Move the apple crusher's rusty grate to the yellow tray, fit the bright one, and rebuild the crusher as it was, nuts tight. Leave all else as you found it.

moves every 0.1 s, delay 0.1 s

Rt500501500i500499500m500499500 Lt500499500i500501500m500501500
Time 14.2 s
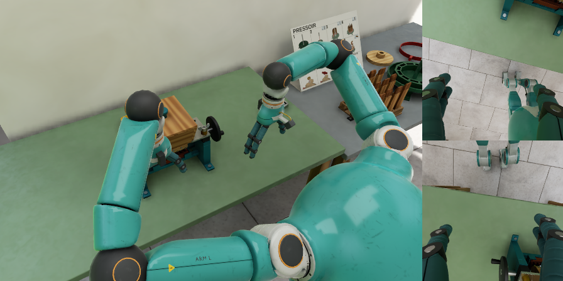C545 R542679433499600500424500435126t500425646i512574647m488574647e597634482 L467660378500600500576500566126t500575645i512426647m488426647e462632309

R500499501500497500500t500509500i500491500m500491500 L502499504500497500500t500491500i500509500m500509500
R501496503500491500500t500512500i500488500m500488500 L505498510500491500500t500488500i500512500m500512500
R502494505500484500500t500511500i500489500m500489500 L508497517500485500500t500489500i500511500m500511500e496496518
R503492507500479500500t500508499i500490499m500490499 L511496524500479500500t500492500i500511500m500511500e495495525
R503490508500476500500t500506500i500489500m500489500 L512495527500476500500t500493500i500511500m500511500
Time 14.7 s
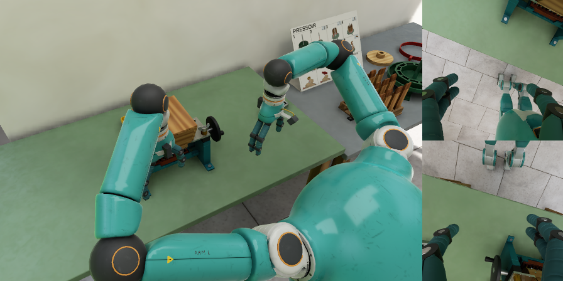C545 R542677435499600500437500422106t500438646i512561647m488561647e597635482 L469659383500600500563500577107t500563646i512439647m488439647e461631314

R503489509500474500500t500506500i500489500m500489500 L513494528500475500500t500494500i500511500m500511500
R503490508500474500500t500506500i500488500m500488500e506498501 L513494528500474500500t500494500i500511500m500511500
R502490508500474499500t500507500i500489500m500489500e508492499 L513495528500474500500t500494500i500511500m500511500
R502489508500474500500t500508500i500489500m500489500e509490498 L513495528500475500500t500493500i500511500m500511500
R503490508500475500500t500508500i500488500m500488500e510490498 L512495528500475500500t500492500i500511500m500511500
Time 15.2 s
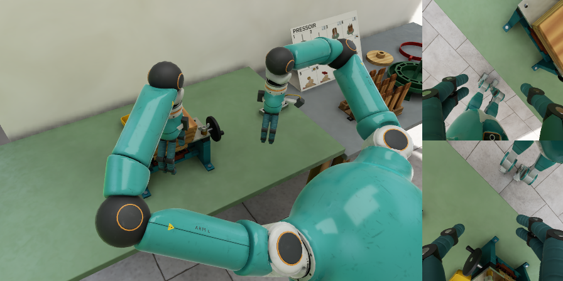C545 R544671439500600500481500402080t500447646i512544647m488544647e600634483 L476656399500600500520500598081t500553646i512455647m488455647e461625329

R503490508500475500500t500509500i500489500m500489500e507494499 L513494528501475500500t500491500i500511500m500511500
R503490508500474500500t500509500i500495500m500495500e508494499 L513495528501475501500t500491500i500505500m500505500
R503490509500474500500t500509500i500496500m500496500e507493498 L512495528500475501500t500491500i500505500m500505500
R503490508500474500500t500511500e508492498 L512494528500475500500t500491500
R503490508500474500500t500503499i500495499m500495499e507493498 L511495524501478500500t500498499i500504499m500504499
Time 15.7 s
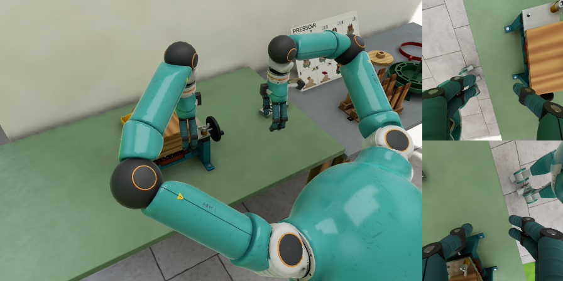C545 R546665444500600500530500404056t500460646i512533647m488533647e605630483 L483653415500600500472500596057t500540646i512466647m488466647e466618344

R502490508500475500500t500510498i500490498m500490498e506496499 L509497518501483500500t500490498i500510498m500510498
R502490508500474500500t500503500i500498500m500498500e506494498 L505498511500490500500t500497499i500502499m500502499
R503489508501474500500i500503500m500503500e505495498 L502499504500496500500t500489498i500506499m500506499
R503491507501478500500e503496498 Lt500500501i500495501m500495501
R502494505500483500500e505495498
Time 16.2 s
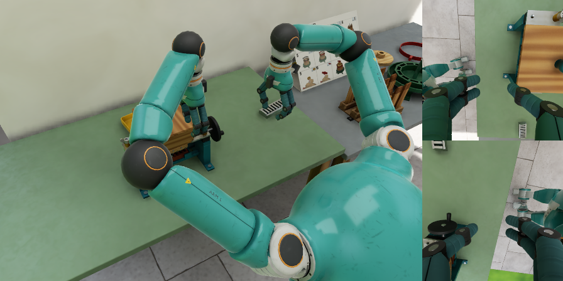C545 R547659448500600500571500429045t500467645i512530646m488530646e608627482 L487652422500600500452500588040t500530644i512473646m488473646e470615352

R501496503500490500500e504495498
R500498501500496500500e502496498
hold
R500500500
hold
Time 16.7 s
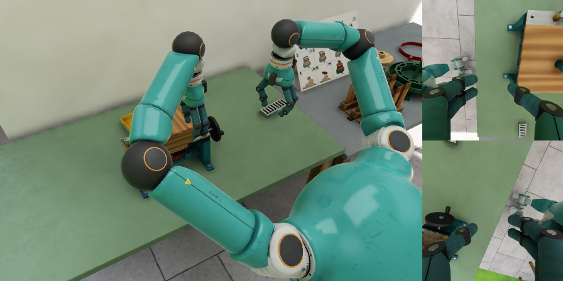C545 R548658449500600500579500439047t500467646i512532646m488532646e610625481 L487652421500600500452500588048t500533646i512468647m488468647e470615352

B501501499
B502505498
B505510496
B507515493
L498501500 B509519491
B512523489
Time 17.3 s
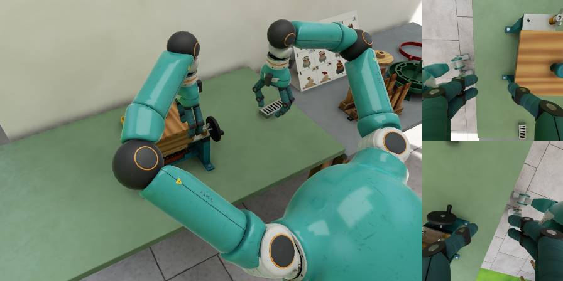C545 R544658449500600500578500438047t500467646i512532646m488532646e608625479 L483652422500600500454500589048t500533646i512468647m488468647e466615352

B514527488
B515530486
B516532485
B517534484
B518536483
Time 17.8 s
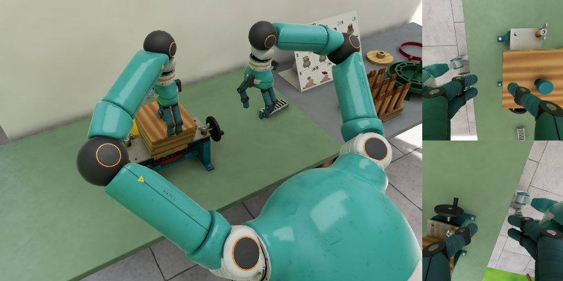C545 R533658447500600500575500434047t500467646i512532646m488532646e597625475 L470652423500600500458500591048t500533646i512468647m488468647e449615355

B518536483
B518536483
B518535483
B517534484
B516532485
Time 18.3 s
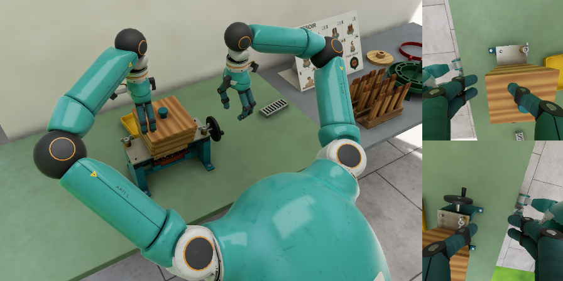C545 R516658446500600500570500429047t500467646i512532646m488532646e583625469 L452652426500600500464500593048t500533646i512468647m488468647e428615359

B515530486
B514527488
B512523490
B509519491
B507514493
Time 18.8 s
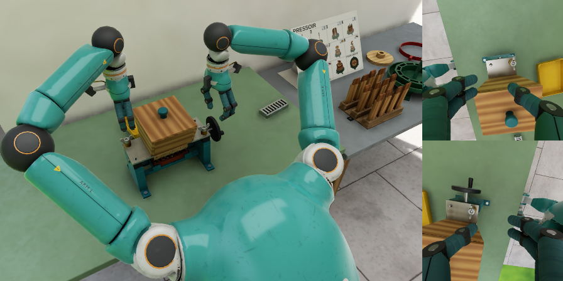C545 R503658446500600500567500426047t500467646i512532646m488532646e572625466 L439652429500600500469500595048t500533646i512468647m488468647e411615363

B505510495
B502505498
hold
hold
hold
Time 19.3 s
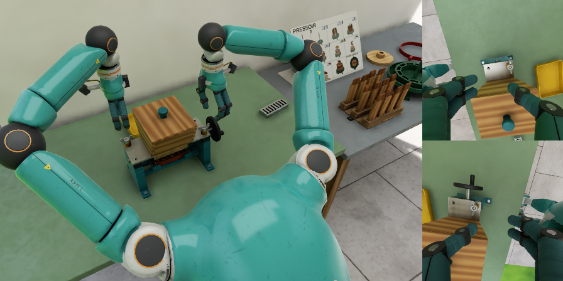C545 R501658446500600500566500425047t500467646i512532646m488532646e568625464 L436652430500600500470500595048t500533646i512468647m488468647e406615365

hold
hold
hold
hold
R500517499 L501522501500501500500
R499535498500499500500 L501544501500502500500
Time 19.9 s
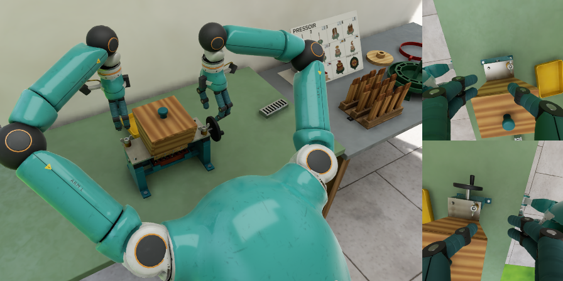C545 R501658446500600500566500425047t500467646i512532646m488532646e569625464 L436652430500600500470500595048t500533646i512468647m488468647e406615365

R499541499 L501551501
R500538500e503514506 L501547500
R501533500e504510504 L500541499
R501527499 L500535499
R500519500 L500525499e496506500
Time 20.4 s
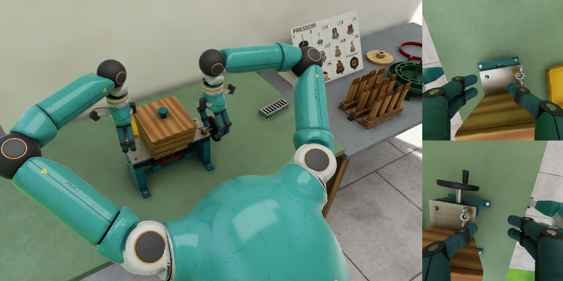C545 R501678445500600500567500425047t500467646i512532646m488532646e570633468 L436676430500600500472500596048t500533646i512468647m488468647e400623365

R501513502 L501516501e499502501
R505506506 L505507507
R509502512 L509502512
R507500514 L507500514
R502500513 L502500513
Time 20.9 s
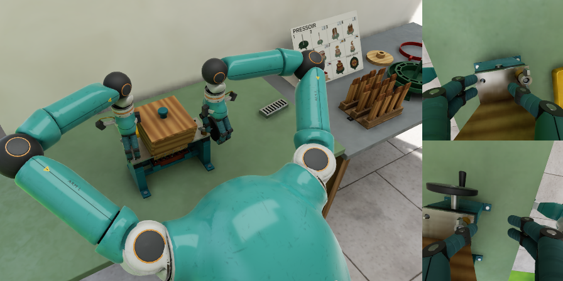C545 R503684448500600500567500425047t500467646i512532646m488532646e574636469 L438684433500600500472500596048t500533646i512468647m488468647e401625368

R497500512 L497500512
R495500512t500497500 L495500512
R492501511 L492500511t500502500
R489501510t500496500 L489500509t500503500
R485500506t500495500 L486501506
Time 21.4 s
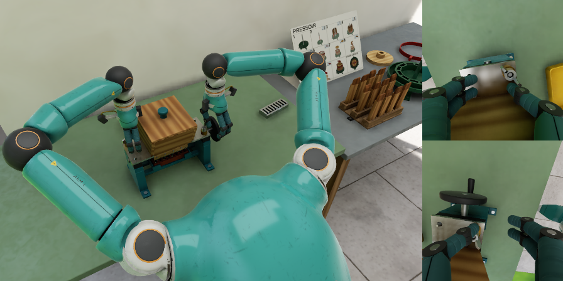C545 R502684454500600500567500425045t500470645i512532646m488532646e574638470 L437684439500600500472500596046t500531645i512468647m488468647e403626373

R484500502 L485501503t500503500
R489500500t500496501 L489500501
R496500500
hold
hold
